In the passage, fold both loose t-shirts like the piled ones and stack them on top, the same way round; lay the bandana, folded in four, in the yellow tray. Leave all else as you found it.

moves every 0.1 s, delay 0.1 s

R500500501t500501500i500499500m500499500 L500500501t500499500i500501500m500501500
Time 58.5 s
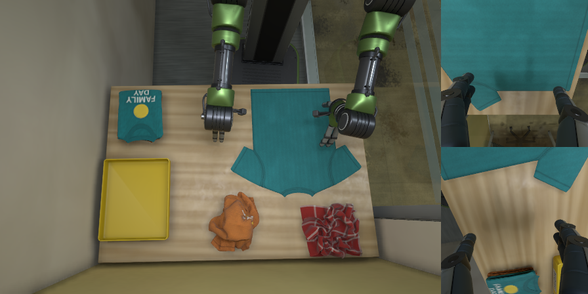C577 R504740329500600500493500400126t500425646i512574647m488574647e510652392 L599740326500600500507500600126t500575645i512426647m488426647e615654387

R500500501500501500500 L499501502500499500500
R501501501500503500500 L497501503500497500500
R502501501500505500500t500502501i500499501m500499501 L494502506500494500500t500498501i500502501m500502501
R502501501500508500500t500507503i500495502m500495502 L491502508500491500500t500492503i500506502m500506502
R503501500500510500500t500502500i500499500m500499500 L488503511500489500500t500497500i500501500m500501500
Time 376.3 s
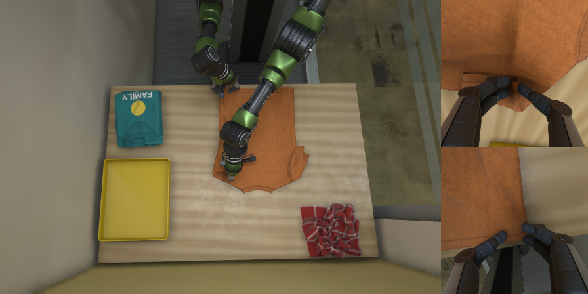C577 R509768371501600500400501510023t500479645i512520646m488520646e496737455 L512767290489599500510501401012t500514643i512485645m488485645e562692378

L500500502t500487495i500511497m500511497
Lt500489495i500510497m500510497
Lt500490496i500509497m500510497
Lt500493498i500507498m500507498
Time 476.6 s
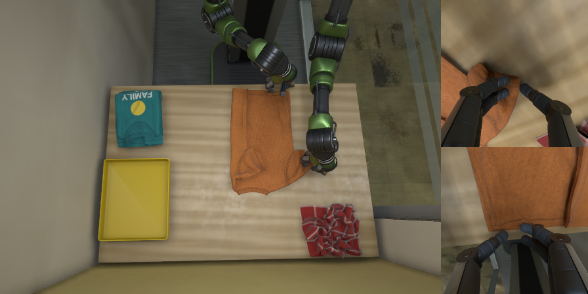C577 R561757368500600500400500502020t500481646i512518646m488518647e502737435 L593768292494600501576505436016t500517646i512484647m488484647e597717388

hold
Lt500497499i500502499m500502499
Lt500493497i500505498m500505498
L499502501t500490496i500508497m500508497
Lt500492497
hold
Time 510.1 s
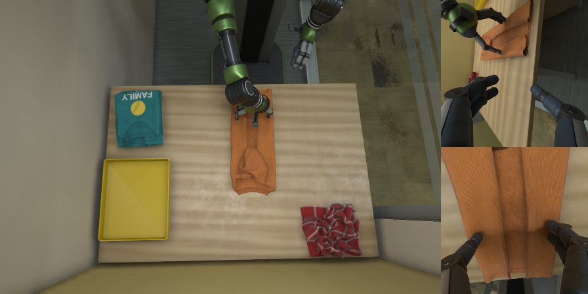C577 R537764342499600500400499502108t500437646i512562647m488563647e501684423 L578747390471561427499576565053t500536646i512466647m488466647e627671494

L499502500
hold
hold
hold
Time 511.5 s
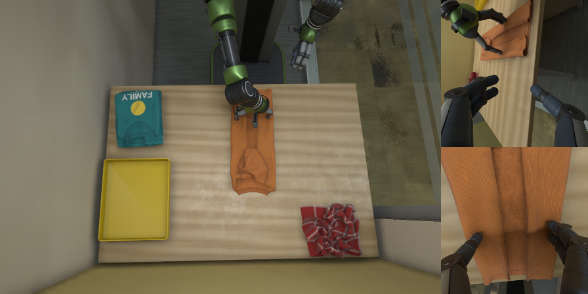C577 R537765342499600500400499502108t500437646i512562647m488563647e501684422 L578748390471561427499576565053t500536646i512466647m488466647e627671493

R500502500
hold
hold
R500502502
R501502506
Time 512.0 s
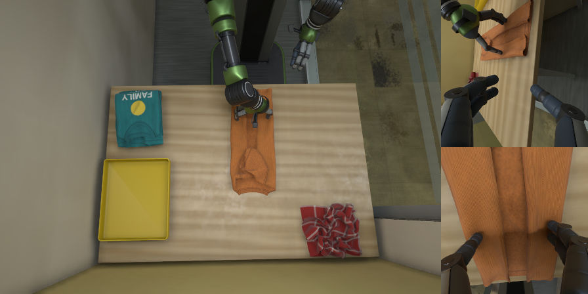C577 R537766342499600500400499502108t500437646i512562647m488563647e501684422 L578748390471561427499576565053t500536646i512466647m488466647e627671493

R502503509
R502503511
R502503511500499500500
R502502511
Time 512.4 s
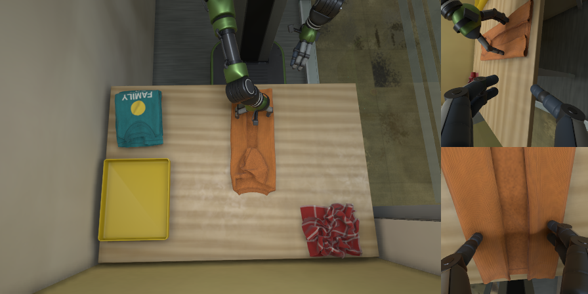C577 R538767345499600500400499501108t500437646i512562647m488563647e500685425 L578748390471561427499576565053t500536646i512466647m488466647e627671493

R502502510
R502503511
R502503511
R502503511500499500500
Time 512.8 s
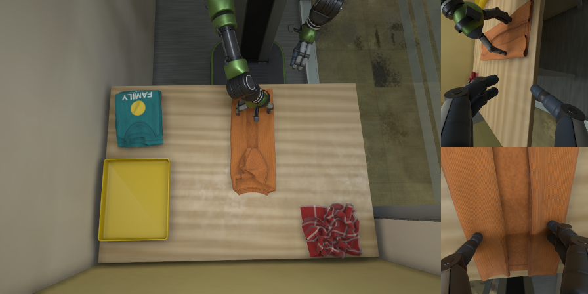C577 R539767348499600500400499501108t500437646i512562647m488563647e500685428 L578748390471561427499576565053t500536646i512466647m488466647e627671493

R502503511
R502503511
R502503511
R502503510500499499500t500499499
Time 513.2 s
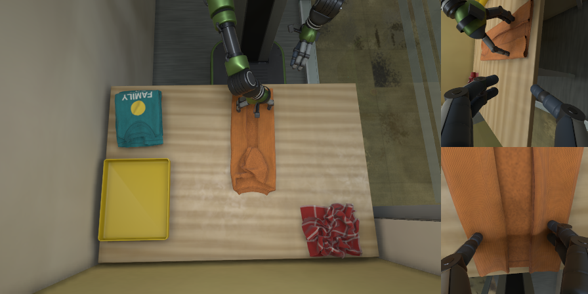C577 R539768352499600500400499500108t500437646i512562647m488563647e499686431 L578748390471561427499576565053t500536646i512466647m488466647e627671493

R502503511
R503503511m500500499
R502503509
hold
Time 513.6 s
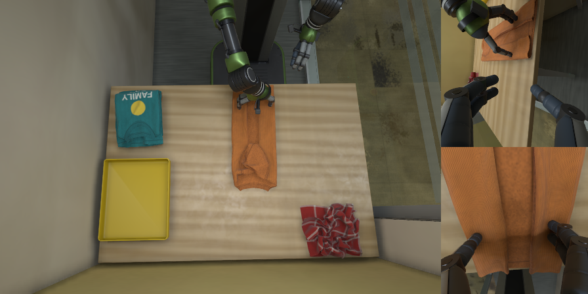C577 R540768356500600499400500499110t500436645i512563647m488563646e498686435 L578748390471561427499576565053t500536646i512466647m488466647e627671493

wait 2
R500502501
hold
R500503502m500499501
R500503504
R501503507
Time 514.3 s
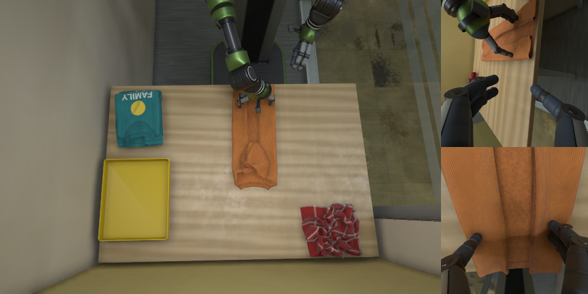C577 R540768357500600499400500499110t500436645i512563647m488563646e498686435 L578748390471561427499576565053t500536646i512466647m488466647e627671493

R501503509500499500500t500500501
R501502510
R501502510m500498501
R501503510
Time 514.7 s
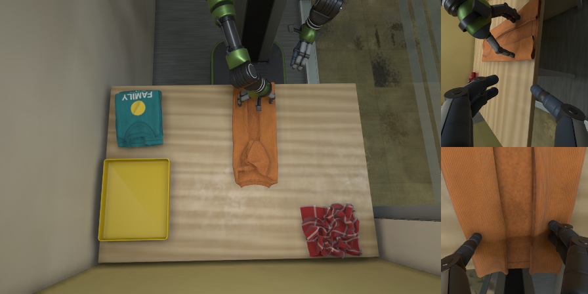C577 R541768359500600499400500498110t500436646i512563647m488564647e498687437 L578748390471561427499576565053t500536646i512466647m488466647e627671493

R501503510
R501503510t500504501i500496501m500496501
R501503510501499500500t500508501i500493501m500493501
R501503510t500510501i500492501m500492501
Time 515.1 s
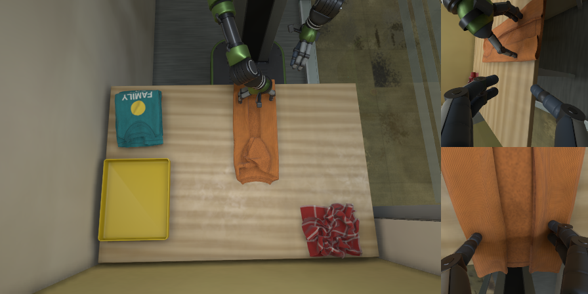C577 R541768362500600499400500498110t500436646i512563647m488563647e497687440 L578748390471561427499576565053t500536646i512466647m488466647e627671493

R501503511
R501503510t500504500
R500503507t500501500i500497500m500497500
Rt500499500i500498500
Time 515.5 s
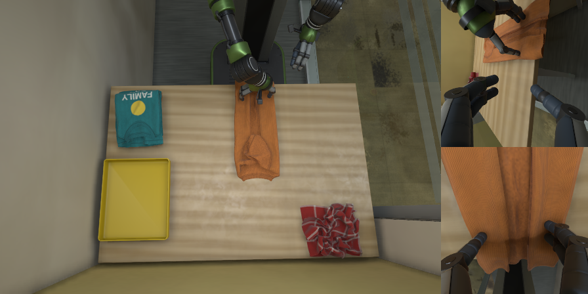C577 R542768365500600500400500497095t500444647i512557647m488558648e496687442 L578748390471561427499576565053t500536646i512466647m488466647e627671493

Rt500498499m500499499
hold
R500503502i500500499
Ri500499500
R500501500500500500500i500499500m500499500
hold
Rt500501500
hold
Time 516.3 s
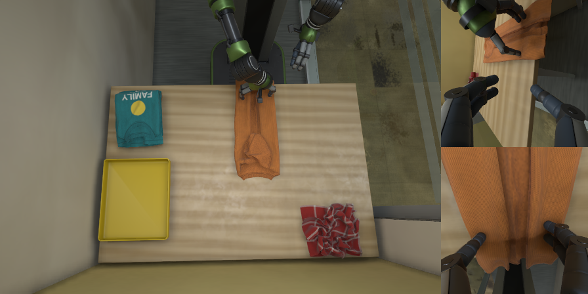C577 R542768366499600500400499497095t500443646i512556647m488556646e496687443 L578748390471561427499576565053t500536646i512466647m488466647e627671493

hold
Rt500498500i500501500m500501500
Rt500494500i500505500m500505500
Rt500491500i500508500m500508500
Rt500492500i500508500m500508500
Rt500494500i500507500m500506500
Rm500504500
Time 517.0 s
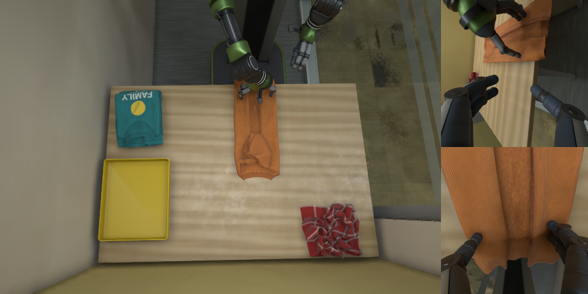C577 R542768366499600500400499497110t500435646i512562647m488563647e496687443 L578748390471561427499576565053t500536646i512466647m488466647e627671493

Ri500503499
Rt500498499i500503499
Rt500504501i500497501m500496501
Rt500509502i500493502m500492502
Rt500513502i500490502m500489502
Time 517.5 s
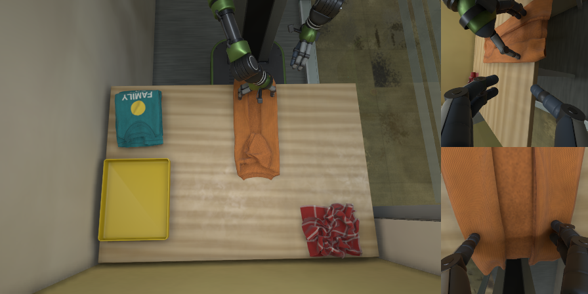C577 R542768366500600500400500497115t500434646i512566647m488565647e496687443 L578748390471561427499576565053t500536646i512466647m488466647e627671493

Rm500492501
Rt500505500
Rt500501500i500498500
Rt500499499i500499499m500499499
